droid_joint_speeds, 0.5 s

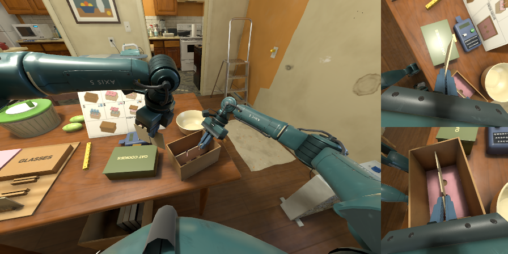R joints 61 37 -62 79 -77 86 -78, 487 -129 835, -23 57 -79, 92 39 1, 7. L joints 109 15 -97 100 -86 101 136, 437 58 984, 20 29 -94, 81 -59 -1, 2. Torso joints 329. Base. Head -9 40. Camera 113 -14 1267, 76 -13 -64, -16 -99 0

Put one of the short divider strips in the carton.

[0.00, 0.00, 0.00, 0.00, 0.00, 0.00, 0.00, 0.92, -0.16, -0.63, -0.03, -0.54, -0.13, -0.14, -0.16, 1.00, 0.000, 0.000, 0.000, 0.000, 0.00, 0.00]
